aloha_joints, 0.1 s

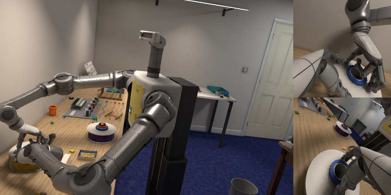R joints 80 23 -93 46 -70 105 16, 613 -100 882, 0 0 -100, -94 -34 0, 100, tips 9 -7 134, 26 109 136, 7 110 135, -11 44 70. L joints 48 43 -62 99 -148 25 -81, 609 -33 882, 1 -82 -57, -100 1 -3, 104, tips 9 9 133, 25 -113 135, 7 -113 135, -11 -44 71. Torso joints 742. Base. Camera 435 1007 1513, -33 -90 -27, -94 30 14
[0.832, 0.752, -1.084, 1.722, -2.575, 0.432, -1.416, 1.00, 0.009, 0.009, 0.133, 0.025, -0.113, 0.135, 0.007, -0.113, 0.135, -0.011, -0.044, 0.071, 1.402, 0.409, -1.617, 0.796, -1.227, 1.837, 0.276, 0.97, 0.009, -0.007, 0.134, 0.026, 0.109, 0.136, 0.007, 0.110, 0.135, -0.011, 0.044, 0.070, 0.742, 0.000, 0.000, 0.000]

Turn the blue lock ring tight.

[0.825, 0.748, -1.081, 1.719, -2.584, 0.434, -1.416, 0.98, 0.010, 0.006, 0.133, 0.026, -0.113, 0.135, 0.005, -0.111, 0.136, -0.011, -0.043, 0.071, 1.446, 0.391, -1.668, 0.863, -1.328, 1.841, 0.067, 0.96, 0.009, -0.006, 0.134, 0.026, 0.109, 0.136, 0.007, 0.109, 0.135, -0.011, 0.044, 0.071, 0.742, 0.000, 0.000, 0.000]
